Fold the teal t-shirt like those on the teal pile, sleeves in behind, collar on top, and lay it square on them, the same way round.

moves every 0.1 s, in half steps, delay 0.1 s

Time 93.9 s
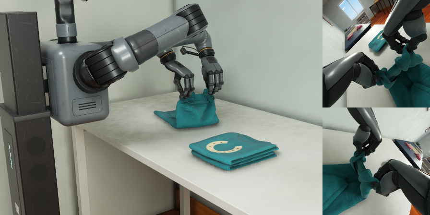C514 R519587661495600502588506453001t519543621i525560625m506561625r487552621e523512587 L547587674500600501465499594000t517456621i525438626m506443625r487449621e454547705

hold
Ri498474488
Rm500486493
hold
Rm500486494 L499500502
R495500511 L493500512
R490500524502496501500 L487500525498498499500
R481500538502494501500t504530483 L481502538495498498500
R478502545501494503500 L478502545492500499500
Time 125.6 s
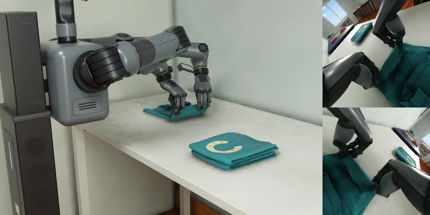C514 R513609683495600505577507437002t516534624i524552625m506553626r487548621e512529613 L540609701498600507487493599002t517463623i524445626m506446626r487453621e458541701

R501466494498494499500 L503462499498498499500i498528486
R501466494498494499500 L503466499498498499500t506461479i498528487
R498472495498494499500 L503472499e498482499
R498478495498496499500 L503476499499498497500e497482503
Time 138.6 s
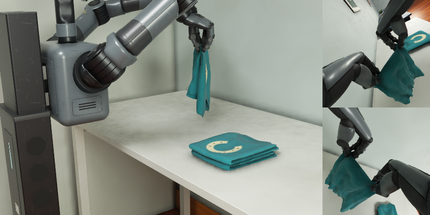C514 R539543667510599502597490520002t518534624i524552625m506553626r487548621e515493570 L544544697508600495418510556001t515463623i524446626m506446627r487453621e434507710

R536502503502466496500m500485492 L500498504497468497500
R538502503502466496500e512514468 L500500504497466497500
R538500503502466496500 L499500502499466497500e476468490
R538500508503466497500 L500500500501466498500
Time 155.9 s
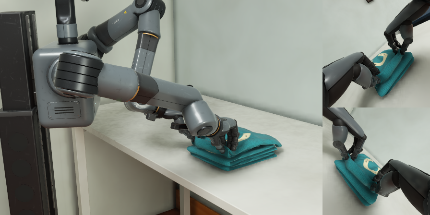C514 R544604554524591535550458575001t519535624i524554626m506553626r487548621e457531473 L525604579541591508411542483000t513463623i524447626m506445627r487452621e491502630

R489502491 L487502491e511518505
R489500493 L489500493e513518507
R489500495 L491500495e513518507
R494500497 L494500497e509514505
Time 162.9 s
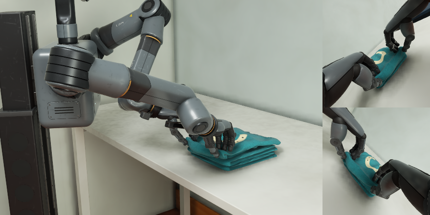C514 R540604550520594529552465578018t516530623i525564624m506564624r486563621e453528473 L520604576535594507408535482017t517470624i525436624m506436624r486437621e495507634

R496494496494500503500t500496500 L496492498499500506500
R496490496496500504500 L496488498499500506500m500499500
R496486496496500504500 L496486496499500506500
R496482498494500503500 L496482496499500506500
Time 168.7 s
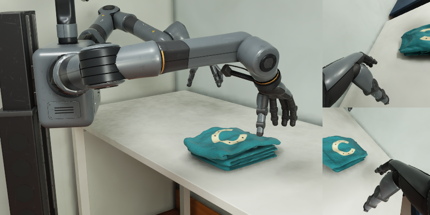C514 R569577517500600500564500577094t517491623i528598626m506605625r482604621e469528478 L539576654500600500401500512096t517510623i529398625m506395624r482397621e446512716

R482504522500498500500t500502500i500499499m500496500r500496500 L496502454500492498500t500491502i500501500m500503500r500504500
R482506524500496500500i500500499m500496500r500497500 L495504450500490498500t500502499i500497499m500501500r500502500
R480506524i500502498m500496499r500496500 L495504446500490498500t500498499i500502499m500505500r500505500
R478506526502498500500i500503498m500496500r500496500 L492504442500490500500t500500499m500505500
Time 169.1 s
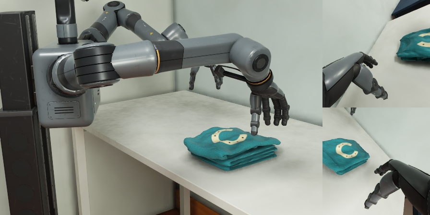C514 R566578522501600500563499578086t517495624i528594627m506600625r483598621e466527477 L539576645501600500400501505085t517502625i528402625m506400625r483402621e453508713

R478506526502496500500t500503499i500501498m500495500r500496500 L490504439500490500500t500498500i500504500m500505500r500505500
R479508528502496500500t500495499i501509498m500495500r500496500 L490506437500490498500t500497500i500504500m500505500r500504500
R477510528502496500500t500494499m500495500r500496500 L490508437500490498500t500491501i500505501m500502500r500505500e548476457
R477512528m500495500r500496500 L490508435498490498500t500478500i499512501m500505500e548474451
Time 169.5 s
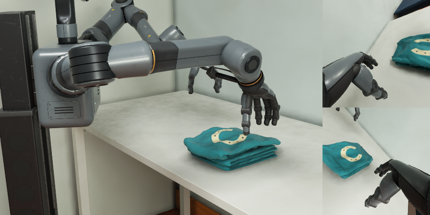C514 R561579527501600502561498579082t517496624i528596626m506594625r483594621e464527476 L537577632502600500400502497078t517500624i528407625m506406625r483407621e463504706

R477512528502496500500t500509502i500496501m500499500r500500499 L488508433498488498500t500499500i500503500m500504500r500504500
R479514530t500523503i499489502m500497500r500501500 L486508433500490498500t500502499i500501499m500505500r500504500
R479514530500496498500t500505500i500498499m500495500r500496500 L486510433500490498500t500503499i500500499m500505500r500505500
R479514528t500502498i500497498 L484512433500490500500t500500499i500503500m500505500r500504500
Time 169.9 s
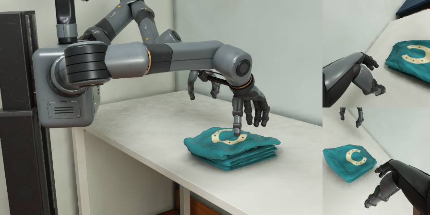C514 R556582534502600503559497581076t517501625i528595627m506591625r483592621e462527476 L534579618504600500401504489064t517492624i527413625m506411625r484412621e474500695

R481514528502498500500t500500498i500500497m500495500 L481512431500490500500t500497500i500505500m500505500r500505500e542486430
R480516526502496500500t500507499m500495500r500495500 L479514432500492498500t500499500i500501500m500502500e537488428
R480518526t500510500i500495499m500495500r500495500 L480516434500492498500t500489500i500505500m500503500r500505500e535494428
R482520526t500509500i499490500m500495500r500495500 L480518438500492498500t500499500i500502500r500502500e532498431
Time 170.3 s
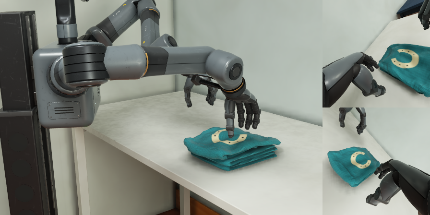C514 R552585540502600503557496582065t517506624i528590625m506584625r484586621e461527475 L531582603504600501402504482058t517490624i527417625m506416625r484418621e483497680

R484522524502498500500t500504500i499489500m500496500r500495500 L483520443500492500500t500497500i500505500m500505500r500503500e528502435
R484522522502496500500t500503500i500496500 L483520447500494500500t500489498i499507499m500505499e524506439
R486522521t500501500i500499500 L483522453500494500500t500499500i500502500m500502500r500501500e521508446
R488522519500498500500t500509499i500496499m500497499 L484524459498496500500t500492499i500505500m500503500e518510452
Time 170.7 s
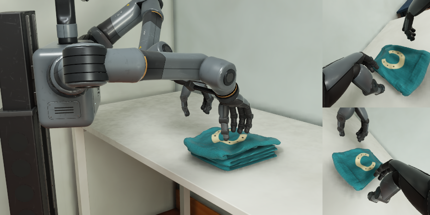C514 R548590545503600504555495583049t517514624i527580625m506579625r484580621e461527475 L527586591505600502403505476046t517484624i526422625m506421624r485421621e489497665

R488520519t500501500i500498500m500500499 L487526465498496500500t500505500i500498500m500500501
R490518517500498500500t500504500i500497500m500499500 L489528471500496500500t500504500
R491516513t500496500i500501500m500502500 L490530475500496500500m500499500
R493514511m500501501 L492526481
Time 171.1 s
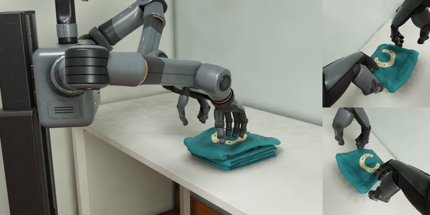C514 R546594549503600504554495584044t517518624i526578625m506578624r485579621e462528475 L524592583505600501404505473044t517483623i526423624m506422625r485421621e493500655

R493512509t500497500i500501500 L494522484500498500500
R497506506 L495512492
L498504498
hold
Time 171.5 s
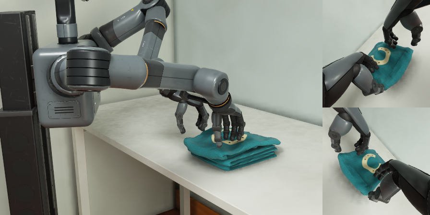C514 R544597551502600504554495584047t517515624i526579625m506579625r485579621e462529475 L523596580505600502404505471047t517485623i526422624m506422625r485421621e495503650

hold
hold
R498506502 L500506500
R498512502 L502514500
R498520504 L504520498
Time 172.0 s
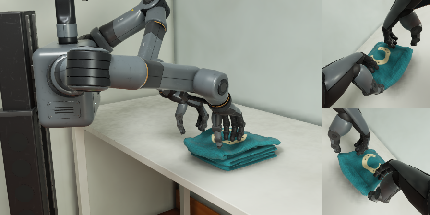C514 R544597551503600504554495584047t517515624i526579625m506579625r485579621e462529475 L523597580505600502404505471047t517485623i526422624m506422625r485421621e495503650

R499524506 L504522498
R499526506 L504522500
R497524506 L504524500
R498520504 L502520500
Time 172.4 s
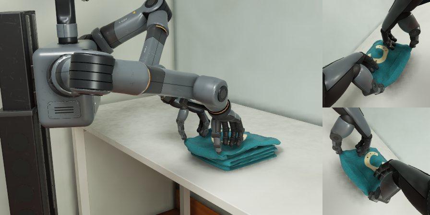C514 R544602552502600504554495584047t517515624i526579625m506579625r485579621e464531475 L524602579505600502404505471047t517485623i526422624m506422625r485421621e497506649

R498514504e504498502 L502516500
R498508502
hold
R500500500
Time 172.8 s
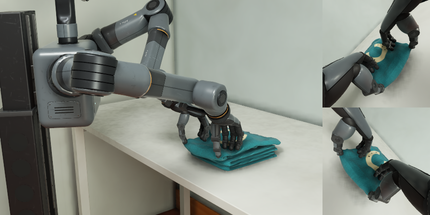C514 R544605553503600504554495584047t517515624i526579625m506579625r485579621e465531476 L524605579505600502404505471047t517485623i526422624m506422625r485421621e498508648

hold
L500500500
R500502500 L500502500
R500504500 L500504500
R500504500 L500506500
R500504500 L500506500
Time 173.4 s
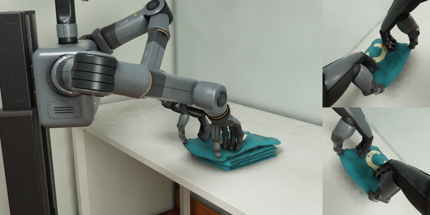C514 R544605553503600504554495584047t517515624i526579625m506579625r485579621e465532476 L524605579505600502404505471047t517485623i526422624m506422625r485421621e498508648

R500506500 L500504500
L500504500
R500504500 L500504500
R500504500 L500506500
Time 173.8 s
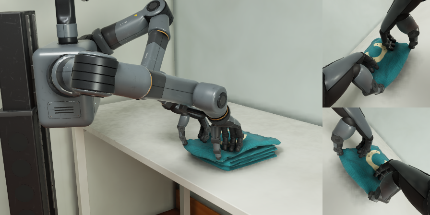C514 R544606553503600504554495584047t517515624i526579625m506579625r485579621e465532476 L524606579505600502404505471047t517485623i526422624m506422625r485421621e498509647

R500506500
R500506500 L500504502
Ri500499500 L500504502
L500504500
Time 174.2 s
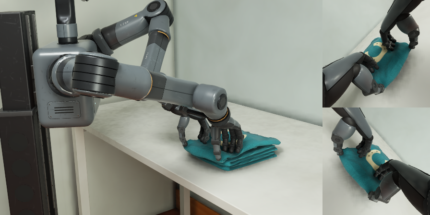C514 R544607553503600504554495584047t517515624i526579625m506579625r485579621e465532476 L524607579505600502404505471047t517485623i526422624m506422625r485421621e498510647

Li500500501
L500502500
Rm500500499
Li500501500
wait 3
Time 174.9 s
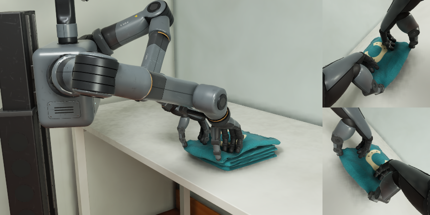C514 R544607553503600504554495584047t517515624i526578625m506579624r485579621e465533476 L524608579505600502404505471047t517485623i526422625m506422625r485421621e498510647

Rm500500501 Li500500499
R500502500 L500502500
R500504500
L500504500
Ri500500501
R500504500
L500502500
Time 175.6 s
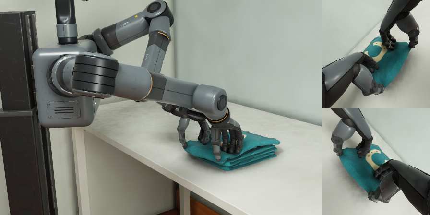C514 R544608553503600504554495584047t517515624i526578625m506579625r485579621e465533476 L524608579505600502404505471047t517485623i526422624m506422625r485421621e498510647

L500504500
Ri500500499 Li500501501m500499500
R500504500
Ri500501499 L500502500
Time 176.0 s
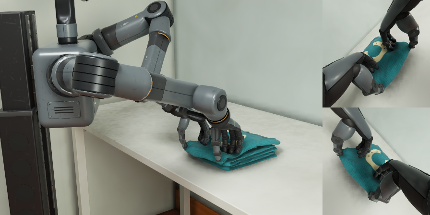C514 R544608553503600504554495584047t517515624i526578625m506579625r485579621e465533476 L524609579505600502404505471047t517485623i526422624m506422625r485421621e499510647

L500504500
hold
hold
hold
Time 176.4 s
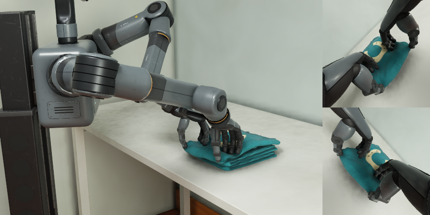C514 R544608553503600504554495584047t517515624i526579624m506579625r485579621e466533476 L524609579505600502404506471047t517485623i526422625m506421624r485421621e499511647

hold
Li500500499
Ri500500501 Lm500501500
R500504500
L500504500
Rm500499499
R502502502 L502502500
L500502500
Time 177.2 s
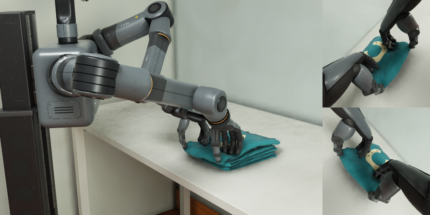C514 R544609553503600504554495584047t517515624i526579625m506578625r485579621e466533476 L524609579505600502404505471047t517485623i526422624m506422624r485421621e499511647

R500502500 L500504500m500499500
R500504500i500500499
Li500500501
Rm500501501 L500502500
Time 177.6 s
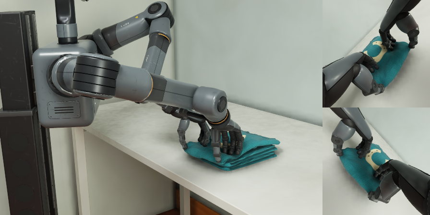C514 R544609553503600504554495584047t517515624i526578625m506578624r485579621e466533476 L524610579505600502404505471047t517485623i526422624m506421624r485421621e499511646

R500502500 L500504500
R500504500
hold
hold
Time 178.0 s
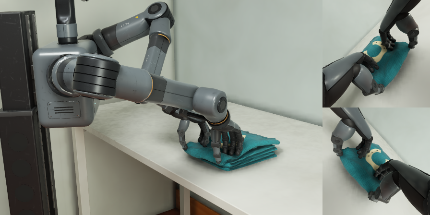C514 R544609553503600504554495584047t517515624i526578624m506578625r485579621e466533476 L524610579505600502404505471048t517485623i526421625m506421624r485421621e499511646

L500502502
Ri500499501
Lm500501500
Li500501499
hold
hold
Lm500500501
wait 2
Ri500500499
hold
Li500500501
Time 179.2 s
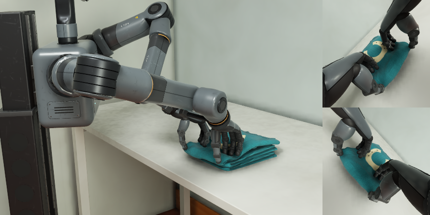C514 R544610553503600504554495584047t517515624i526578624m506578625r485579621e466533476 L524610579505600502404505471047t517485623i526422624m506422625r485421621e499511647

Rm500501500
hold
Lm500499499
hold
hold
Ri500500501
hold
Li500500499
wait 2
Lm500500501
hold
Lm500501501
Ri500500499m500500501
hold
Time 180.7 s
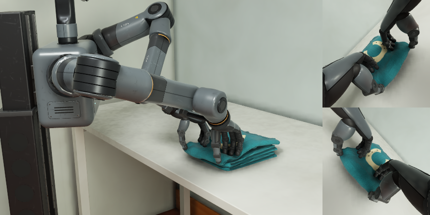C514 R544610553503600504554495584047t517515624i526578625m506579625r485579621e466533476 L524610579505600502404505471047t517485623i526422624m506422625r485421621e499511647

Li500500501
hold
Rm500500499
hold
Lm500500499
Ri500500501
hold
hold
Ri500499500
Li500500499
hold
hold
Rm500500501 Lm500499501
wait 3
Li500500501
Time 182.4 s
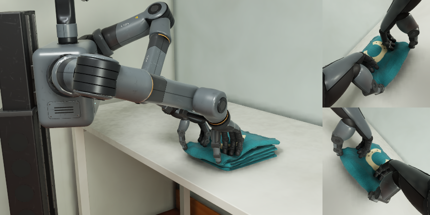C514 R544610553503600504554495584047t517515624i526578625m506578625r485579621e466533476 L524610579505600502404505471048t517485623i526421624m506421625r485421621e499511647

R500498500496500502500 L502498500498500504500
R500492502492500505500 L502492500497500510500i500501501
R502490502490500505500i500500499 L502490500495500513500i500501500m500501500
R502490502490500505500t500503500i500498500m500498500r500497500 L504490502495500511500t500497501i500503500m500503500r500503500
R502494504t500507499i500496499m500497499r501493500 L504494502t500492499i500505499m500503499r501506500
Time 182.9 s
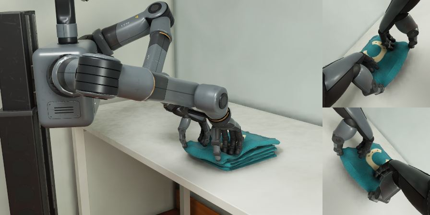C514 R544608553500600500554500584047t517515624i526578625m506578625r485579621e467533477 L524609579499600500404499471048t517485623i526422625m506421625r485421621e499511649

R502498504498498502500t501516497i499491499m500495498 L504496502t501481497i499511498m500506499r501507500
R502500504t502528493i499484497m500491498r501494500 L504500502t502470492i499518496m500510498r501506500
R503500506500500500500t503533489i498480495m500488497r500496500 L506500501502500500500t503468489i498519495m500512497r500505500
R503500506t503526491i499484496m500489498r500495500 L506500501t502478492i499514496m500510497r501506500
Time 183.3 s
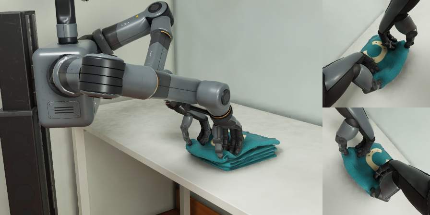C514 R544608554498600498553503585024t518531621i526569623m506573623r485572621e469533477 L525608579497600499404497471021t518467621i525433623m506428624r485428621e499511651

R503500506502500498500t501512496m500492499r501493500 L506500501500500498500t501493498i499507499m500506499r501507500
R504500504t501507498i499491498r501493500 L504500502t500499501i500505500m500503501r501506500
R502500504t500505499i499491499m500495500r501494500 L504500502t500501502m500503501r500505500
R503500506t500503500i499492499r500495500 L506500501t500501501m500503500r500505500
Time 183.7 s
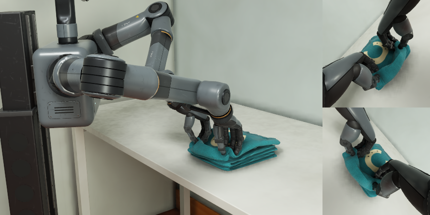C514 R545608555499600498553502585004t518543619i525563623m506564623r486565621e470534477 L526608580498600499404498471002t518456618i525439623m506436623r486436621e499511651

R503500506t500505499i499491498m500495499r500496500 L506500503t500500501m500503500r500504500
R505500506502500500500m500495499r500496500 L506500503502500498500m500503500r500503500
R505500506t501509497i499491497m500494499 L504500502t500496499i500505499m500503500
R503500506t502516493i499487495m500492497 L504500502t502485494i499511497m500506498r500502500
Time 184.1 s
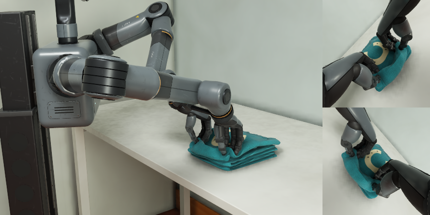C514 R546608556499600499553501585004t518541620i525561624m506562624r486559621e471534478 L528608580498600499404498471003t518459620i525441623m506438623r486441621e499511651

R503500506t503520491i499484494m500491497 L506500501t502479490i499515495m500508497
R503500506t503525487i498481492m500490495r500499500 L506500503500500498500t503475487i499518493m500509496r500502500
R502500504502500498500t504526487i498480492m500489496 L506500503t504474486i498519492m500509496r500502500
R502500504t504526486i498479491r500498500 L506500501t504473485m500510496r500502500
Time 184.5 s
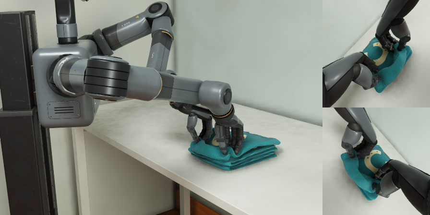C514 R546608557499600499553501585003t518542620i525561624m506561624r487557621e471535478 L529608580499600500404499471000t518458620i525442624m506441623r487443621e499511651

R502500504t504527486m500488495 L506500501i498520491r500502500
R502500504i498478491m500487495r500498500 Lt504472485m500511496
Li498521491
Rt504528485r500498500 Lr500501500
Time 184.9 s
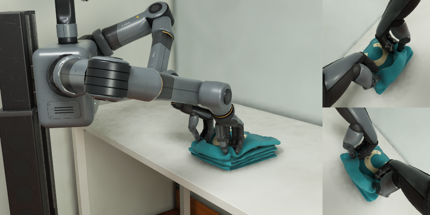C514 R547608558500600500553500584002t518542620i525561624m506561625r487556621e472535478 L530608581500600500404500471000t518457620i525442624m506441624r487445621e499511652

Ri498477490m500487494 Lt504471484m500511495r500502500
Li498522490m500512495
Rm500486494
Rr500499499
Rt504529484 Lt504470484r500501500
Ri498476490
Rr500499500
Lt504470483i498523490m500512494
Rt504530484r500498500
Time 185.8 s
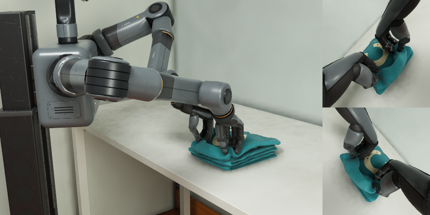C514 R547608558500600500553500584002t518542621i525560625m506560625r487553621e472535478 L530608581500600500404500471000t518457621i525442625m506442625r487448621e499511652

Ri498476489m500486494
Lm500513494r500501499
Li498523489
Rt504531483
Lt504469483
Rm500485493
Li498524489
hold
hold
Lr500501500
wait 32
R504492502 L502494502500500498500
R506484503502500500500 L502484504
R509476505 L505476508502500498500
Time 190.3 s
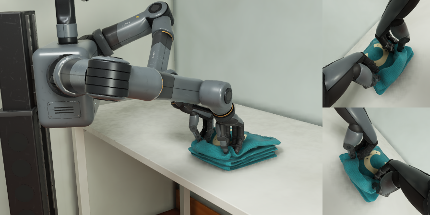C514 R548606558500600500554500584002t518542621i525560625m506560625r487553621e472535478 L530607581500600500404500471000t518458621i525442625m506442625r487449621e499511652

R509470505504500498500 L507470509502500496500e488478505
R511466505 L509466509502500496500
R513464505504500498500 L509464509502500496500
R515462507504500498500 L509464511502500496500
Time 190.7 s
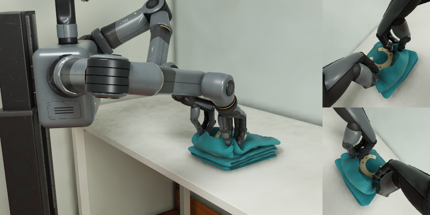C514 R550600559502600502553497584002t518542621i525560625m506560626r487553621e472534479 L532600583503600501404503471000t518457621i525442625m506442625r487449621e497507654

R515464509504500498500 L511464511501500494500
R513466511504500498500 L511466511501500494500
R511470509504500498500 L509472509502500496500
R511476507504500498500 L509476509502500498500
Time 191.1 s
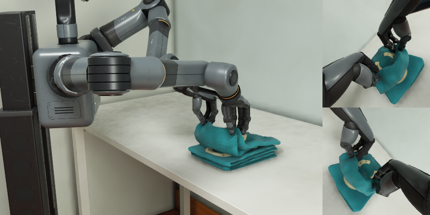C514 R553593561503600505554494584002t518542621i525560625m506560626r487553621e473533479 L534593585507600502404507471000t518457621i525442625m506442625r487449621e495503657

R509482505504500498500 L509482507502500498500
R504492504 L504490504
hold
hold
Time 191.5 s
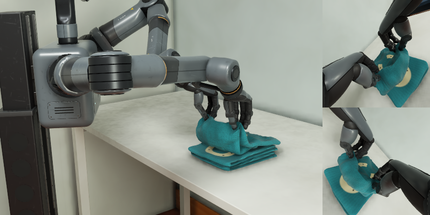C514 R554589562505600507554491584002t518542621i525560625m506560626r487553621e473532480 L536590586508600503405509471000t518457621i525442625m506442625r487449621e494502659

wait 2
R504492502502500498500 L504492504500500498500
R509482505 L509484509502500496500e492486505
R513476509504500498500 L511476513501500494500e489484507
R517472512506500497500i498475489 L513472515501500494500e489486511
